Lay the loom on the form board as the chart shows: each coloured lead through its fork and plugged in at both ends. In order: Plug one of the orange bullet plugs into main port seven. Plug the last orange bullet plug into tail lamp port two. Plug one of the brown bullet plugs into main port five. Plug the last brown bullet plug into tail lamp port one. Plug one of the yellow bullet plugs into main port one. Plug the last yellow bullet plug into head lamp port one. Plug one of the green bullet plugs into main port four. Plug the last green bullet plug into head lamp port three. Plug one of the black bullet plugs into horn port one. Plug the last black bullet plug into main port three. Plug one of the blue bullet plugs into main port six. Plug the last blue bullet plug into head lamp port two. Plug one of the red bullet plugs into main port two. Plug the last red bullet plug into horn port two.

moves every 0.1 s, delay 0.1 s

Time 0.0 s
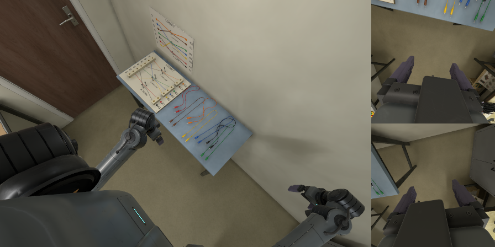C569 R631697232500600500569500428094e552639187 L458684303500600500569500428094e405640232 E546569

hold
R499501501501499498500 L504502502502501499500
R497502502502498494493 L510505505506502498492
R495505504504496487500 L520511509512504496500
R492508506507494480493 L533517515519507494484
R488508509510490476500 L545520517523511491500
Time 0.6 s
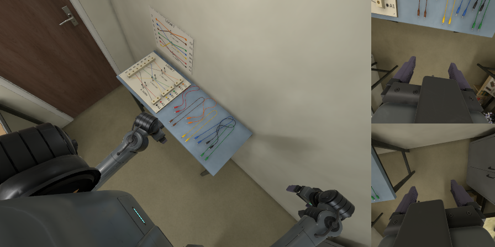C569 R629699233515599505572493431081e547642183 L465688307505599513566507425079e402639233 E546569

R486507512512487476491 L551520517523515488491e467493562
R484505515513485478500 L554519514521519487500e488498547
R482502516514482480490 L556518509518522487490e505503525
R479501518514478483500 L556516504513525487500e511506514
R477500520514476487489 L554514500508528489492e513506516
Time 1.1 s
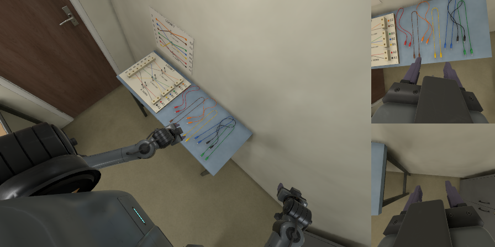C569 R620702241546581535582475449061e532647160 L494699314535584542542526413059e391638258 E546569

R476497521512474493500 L550510496504528491500e514506521
R475494521510471498490 L545507492500528492491
R474493520508470503500 L538504489496528495500
R473492518505471507489 L533502487494527497491
R473489516502472511500 L529499485492526499500
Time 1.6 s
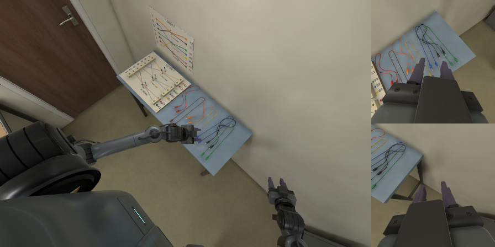C569 R606699252523569569597476492033e533646152 L518703310562576517497525403035e400641271 E546569

R474487513499473514500 L525497482491526501493
R474485511495474516500e554482523 L522494481489526503500
R472483509492476517500e560475525 L520492478487526506500
R476482504489480517500e557471524 L518487476486525509500
R480483500487485515497e548470523 L514483473486524512500e561485541
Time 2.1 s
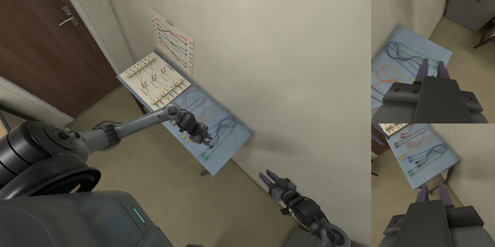C569 R590692259471572563593505537029e558638160 L531701298556578472451504413026e420641289 E546569

R481483498486490513500e543468518 L509480473487519516500e557477541
R482484497484494512500e541464513 L504479478489512518500e550472538
R484484494481499511500e538463512 L500479481492506519500e540467538
R483483492478503509500e533463512 L497479484495500521500e533462538
R483485490477506506500e527465511 L495480488498495522500e530461533
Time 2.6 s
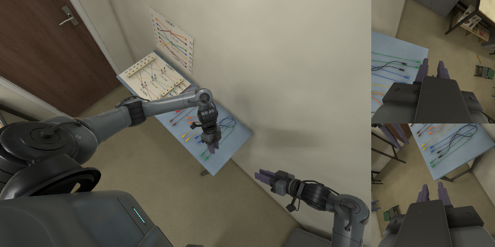C569 R579683257447577536583538541026e581621169 L534691285521582446437470429026e447629310 E546569

R485486489476509503500e522468511 L494481490501492522500e528462526
R487488488476511501500e518472511 L493483492504489522500e526465520
R488489489477512499500e515473512 L493484494506487521500e525466516
R489491488477514497500e513474512 L492485496508486521500e525466513
R489491487477515496500e511473514 L491486498509485521500e526465509
